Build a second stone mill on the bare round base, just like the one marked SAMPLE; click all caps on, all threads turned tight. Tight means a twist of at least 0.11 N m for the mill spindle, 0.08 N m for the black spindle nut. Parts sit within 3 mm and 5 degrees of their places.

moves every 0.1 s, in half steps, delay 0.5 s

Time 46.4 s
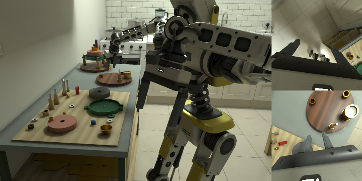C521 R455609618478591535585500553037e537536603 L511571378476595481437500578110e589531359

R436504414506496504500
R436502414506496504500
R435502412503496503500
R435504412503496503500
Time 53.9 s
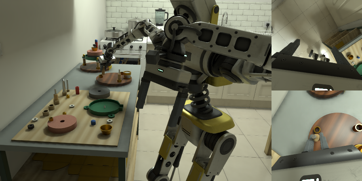C521 R438623653465582546580500561020e514541602 L511571378476595481437500578110e589531359

R474506532
R473508534499500498500
R480512525
R490516513
R497516503
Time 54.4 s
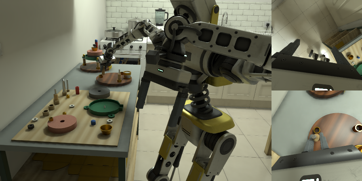C521 R437623655465582546580500561020e511543601 L511571378476595481437500578110e589531359

R500516500
R500518500
R500522500
R500518500
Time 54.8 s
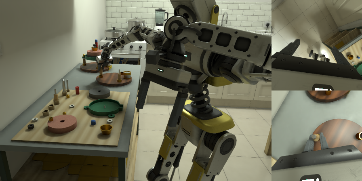C521 R433625661466582545579500561020e505548600 L511571378476595481437500578110e589531359

R500512500
R500506500
hold
hold
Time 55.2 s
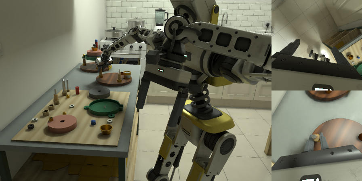C521 R432629661466582546579500561020e503550598 L511571378476595481437500578110e589531359

R500506500500500500513
hold
hold
hold
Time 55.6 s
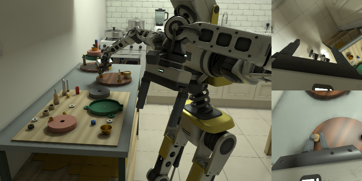C521 R432631661465582546580500561020e501551598 L511571378476595481437500578110e589531359

R501488497
R499470498
R501446502
R500426500e540478514
R499424496
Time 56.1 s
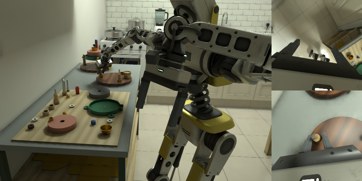C521 R432632661465582546579500561033e501551598 L511571378476595481437500578110e589531359

R496440491
R489458472500498500503
R477468442
R470478417
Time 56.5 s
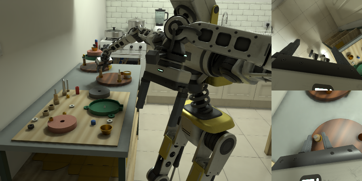C521 R432623661466582546580500561033e507547600 L511571378476595481437500578110e589531359

R464488404500498500500
R463496401
R462502399498498501500
R462504399498496501500
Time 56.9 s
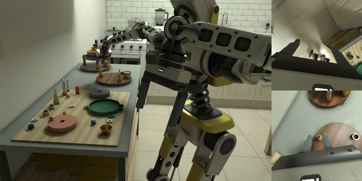C521 R431612658465582546579500561033e511544601 L511571378476595481437500578110e589531359

R462504399
R462506399499498498500
R460506400499498498500
R460504400500498500500
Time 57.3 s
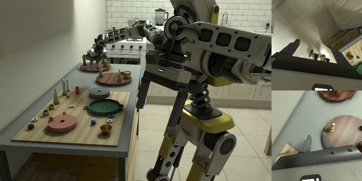C521 R423608636464582545578500562036e510542601 L511571378476595481437500578110e589531359

R462504399500498500500
R462504399500496500500
R462504399
R463504401500498500500
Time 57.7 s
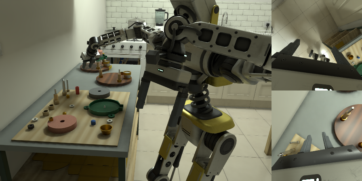C521 R415609616464582544577500563036e504545599 L511571378476595481437500578110e589531359

R463506401500498500500e444526456
R462506399500498500500e443524447
R462504399500496500500
R463508401
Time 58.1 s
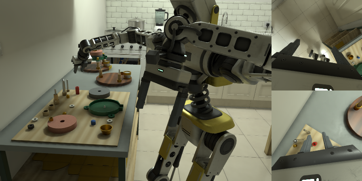C521 R407610594463582544576500565036e494552594 L511571378476595481437500578110e589531359

R462508403
R469512416500498500500
R477514436
R486514460501498502500
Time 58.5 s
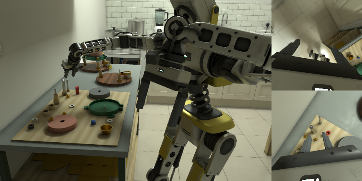C521 R398611572462582543575500566036e481559584 L511571378476595481437500578110e589531359

R494514479
R496510491
hold
hold
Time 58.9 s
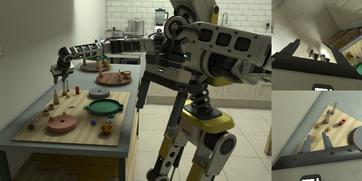C521 R390613552462582542574500567036e470564570 L511571378476595481437500578110e589531359

hold
R492510512
R482520520
R484534519
